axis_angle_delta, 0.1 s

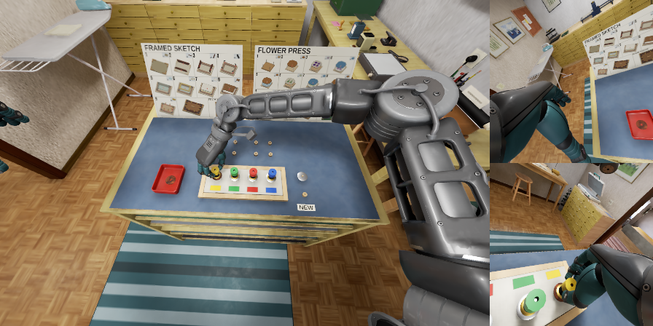R 519 -50 941, 0 0 -100, -28 96 0, 20, tips 16 29 124, 24 63 125, 6 64 125, -10 40 64. L 560 272 1213, 0 0 -100, -100 0 0, 96, tips 15 12 123, 21 -106 124, 4 -106 125, -13 -107 122. Base. Head -24 58. Camera 223 -28 1431, 49 -22 -85, -41 -91 0

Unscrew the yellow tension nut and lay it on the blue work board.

right position: 0.0 0.1 0.1; rotation: 0.04 -0.02 1.00 11.5; gripper: 0.5; thumb: 0.1 1.4 -0.4; index: -0.1 -0.8 -0.2; middle: 0.0 -0.7 -0.2; ring: 0.0 0.0 -0.3
left position: 0.0 0.0 0.0
base: 0.0 0.0 0.0
